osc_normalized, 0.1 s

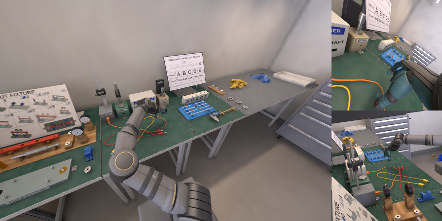R 571 -94 79, 24 -8 -97, 9 -99 10, 38, tips 13 5 98, 13 73 98, 5 37 62. Base. Camera 18 123 594, 71 -33 -63, -42 -91 0

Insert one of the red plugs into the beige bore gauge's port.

[-0.050, 0.023, -0.013, -0.038, 0.067, 0.128, 0.38, 0.001, 0.026, 0.000, 0.001, -0.025, 0.000, 0.000, 0.000, 0.000, 0.000, 0.000, 0.000]
